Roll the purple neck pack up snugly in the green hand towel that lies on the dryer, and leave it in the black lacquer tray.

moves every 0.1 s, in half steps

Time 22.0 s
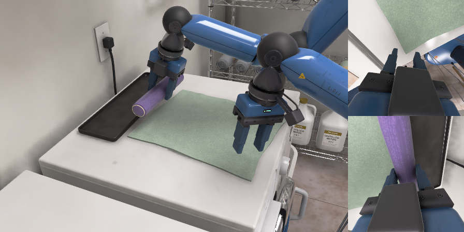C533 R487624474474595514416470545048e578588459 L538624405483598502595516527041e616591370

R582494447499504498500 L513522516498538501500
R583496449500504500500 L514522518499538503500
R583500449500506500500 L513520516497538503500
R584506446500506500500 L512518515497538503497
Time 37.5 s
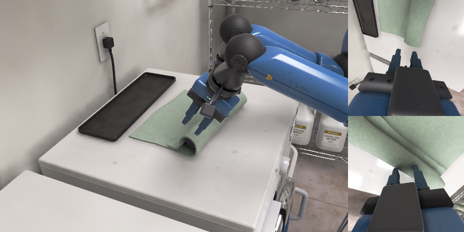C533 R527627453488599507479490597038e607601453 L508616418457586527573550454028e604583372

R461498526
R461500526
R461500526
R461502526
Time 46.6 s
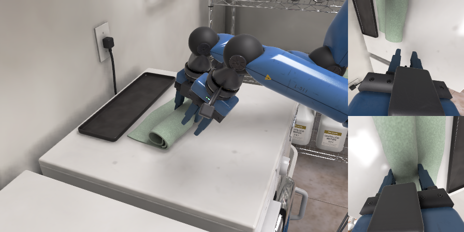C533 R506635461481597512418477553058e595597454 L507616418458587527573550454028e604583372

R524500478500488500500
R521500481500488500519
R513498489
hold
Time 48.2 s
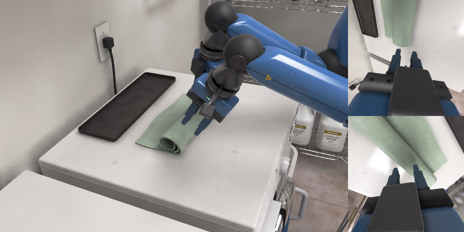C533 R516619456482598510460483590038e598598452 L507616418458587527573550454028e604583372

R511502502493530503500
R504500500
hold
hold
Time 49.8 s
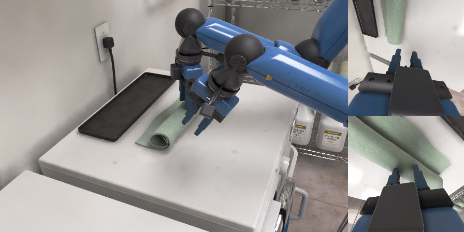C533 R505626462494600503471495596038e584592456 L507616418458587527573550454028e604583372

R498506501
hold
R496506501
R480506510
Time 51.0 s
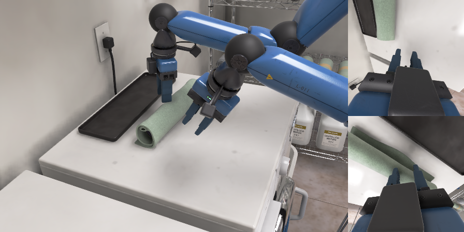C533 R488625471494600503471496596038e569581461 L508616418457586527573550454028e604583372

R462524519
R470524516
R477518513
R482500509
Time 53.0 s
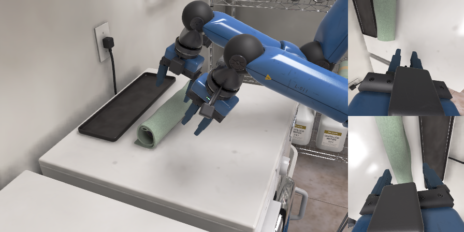C533 R495618465470594516417466544082e587593454 L507616418458587527573550454028e604583372

hold
hold
R502500499
hold
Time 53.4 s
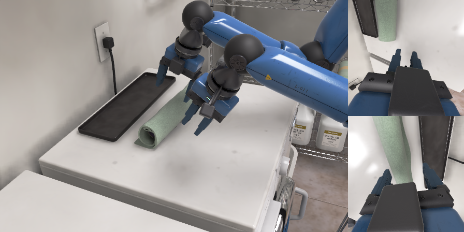C533 R496618465470594516417466544082e587593454 L507616418458587527573550454028e604583372

hold
hold
hold
hold
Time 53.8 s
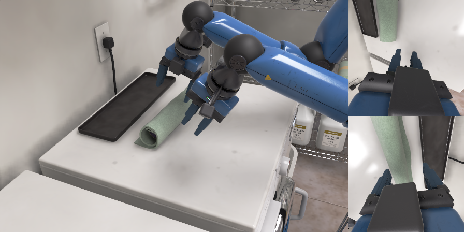C533 R496618465470594516417466544082e587593454 L507616418458587527573550454028e604583372

hold
hold
hold
hold
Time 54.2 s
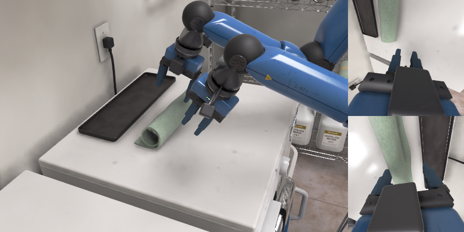C533 R496618465470594516417466544082e587593454 L507616418458587527573550454028e604583372

hold
hold
hold
hold
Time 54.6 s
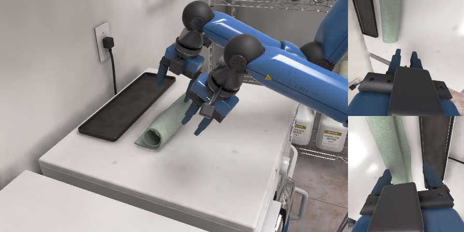C533 R496618465470594516417466544082e587593454 L507616418458587527573550454028e604583372

hold
hold
hold
hold
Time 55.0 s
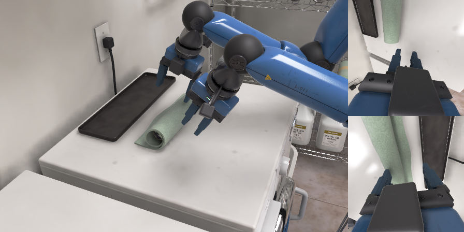C533 R496618465470594516417466544082e587593454 L507616418458587527573550454028e604583372

hold
hold
hold
hold
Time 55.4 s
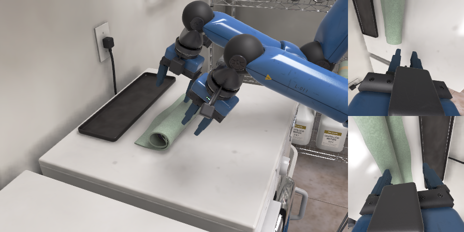C533 R496618465470594516417466544082e587593454 L507616418458587527573550454028e604583372

hold
hold
hold
hold
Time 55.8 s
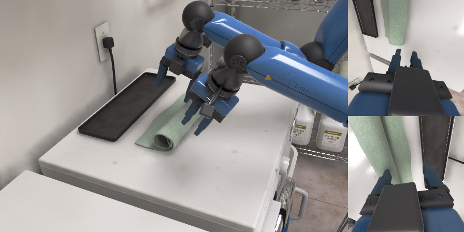C533 R496618465470594516417466544082e587593454 L507616418458587527573550454028e604583372

hold
hold
hold
hold
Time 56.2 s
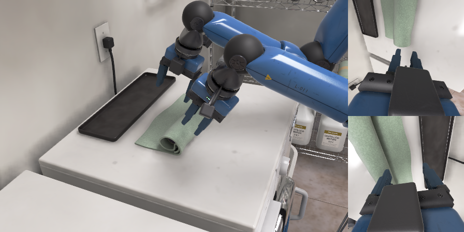C533 R496618465470594516417466544082e587593454 L507616418458587527573550454028e604583372

hold
R517498494494518496489
R534496487489536494479
R544494481486540492500
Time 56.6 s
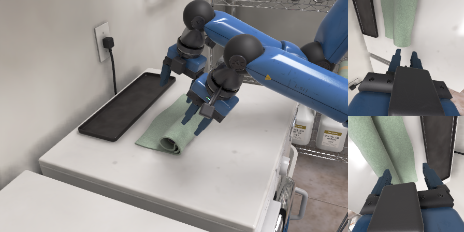C533 R499618463474595516423470556082e587594454 L507616418458587527573550454028e604583372

R552496478484540493468
R553500477485540495500
R553506477489540498460
R550518479489540500460
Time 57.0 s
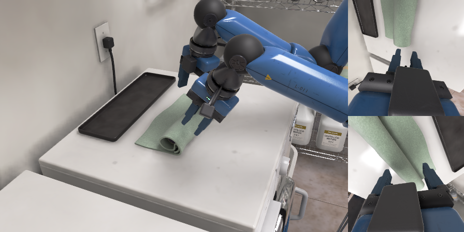C533 R511618458482598512444479580082e593596453 L507616418458587527573550454028e604583372

R544528481489540498460
R529536487487536494470
R516542492485530489500
R507538495487518488500
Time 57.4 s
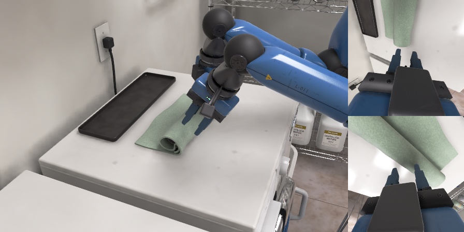C533 R518625455489599507467490594042e598598453 L507616418458587527573550454028e604583372

R498526501492506490500
R482512509
R468506517
R459504520
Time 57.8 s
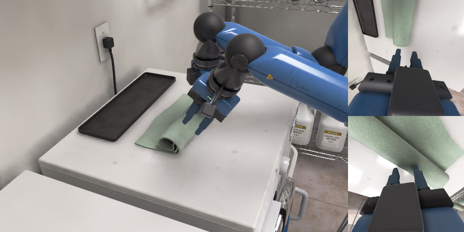C533 R515627457493600504470494595038e593596454 L508615418457586527573550454028e604583372

R455504522
R453502522
R455502522497498499500 L496502501502500499497
R457504521497498499497 L491512510506498498500
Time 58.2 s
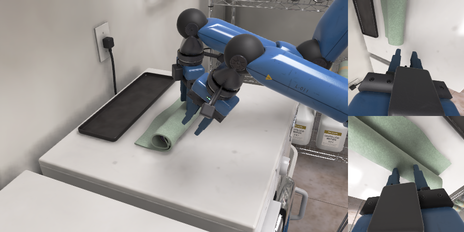C533 R505626462494600504470495595038e584592456 L507616418458586527573550454028e604583372

R457502521500498500496 L483522522509498495500
R457504521501500502490 L477528528510498492500
R456506524 L475530529510496492494
R456508525502500499509 L475530529512496493500
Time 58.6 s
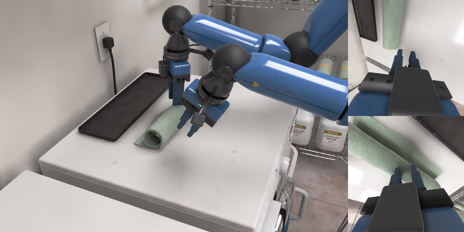C533 R496625466494600502470496595029e576587458 L503622423461586532577549460020e599579374

R456508525 L477528530512496493500
R458512525 L477528528511496496500
R460516524 L477530528512496498495
R462518523 L477530528515498501500
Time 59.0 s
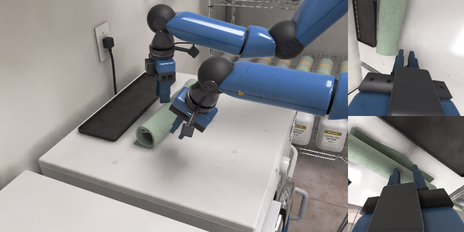C533 R487626471495600503470496595037e568580461 L498628430464585539580550466015e593572376

R462520519 L477528528517498504500
R467520515 L479524523517496504500
R476516511 L486520518517498504500
R488508507 L493510509510498505500
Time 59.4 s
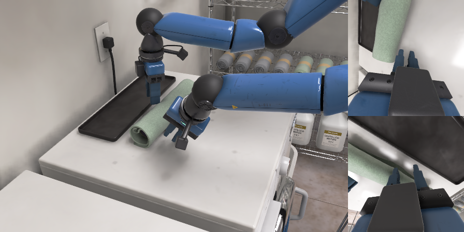C533 R480629475495600503470496595037e562574463 L494634435461578549579556474015e588565378

R496504501 L499502503503498501497
L503500501500500500500
hold
L500500500
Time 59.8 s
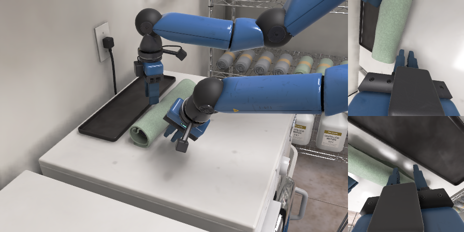C533 R479629475494600503470495595037e562574463 L493634436460577550579557476012e588565378

hold
hold
hold
L490504502502496512500
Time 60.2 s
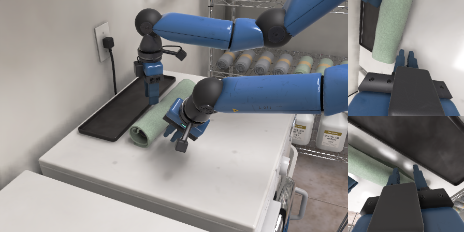C533 R479629475494600503470495595037e562574463 L493634436460577550579557476012e588565378

R500500500 L479506506502492523500
R496488501 L477506507502490527500
R494472502501498502500 L478502504501492525500
R503460497501496502500 L490502502499494515500
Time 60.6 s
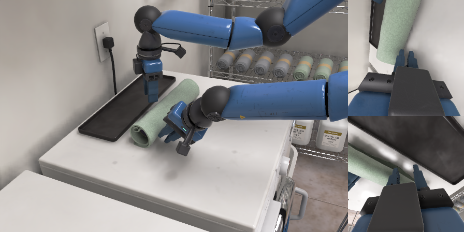C533 R478626475494600503469495595038e561573463 L489635437444568548568570481012e590568379

R515456490503490503510 L498498501500498506500
R529464480510474505500
R537474475516460507525
R540484472516454509500
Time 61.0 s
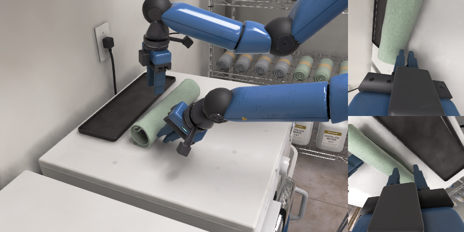C533 R484618471489599508453487587038e568580459 L488635437441566547567572482012e591569379

R540494472516452509540 L500500500
R539500472516452509500
R534504476517454511522
R526506479517454511500
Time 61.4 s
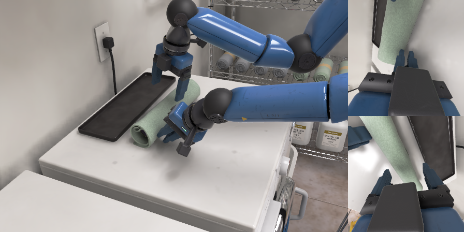C533 R492618466477596514427473563084e581590455 L488635437441566547567572482012e591569379

R520504484516456509500
R510502492510474505500
R504500499503492501500
R500500500
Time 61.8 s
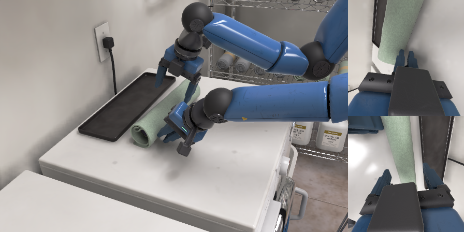C533 R495618463469594516417465544084e587593454 L488635437441566547567572482012e591569379

hold
hold
hold
R496522501499502498500
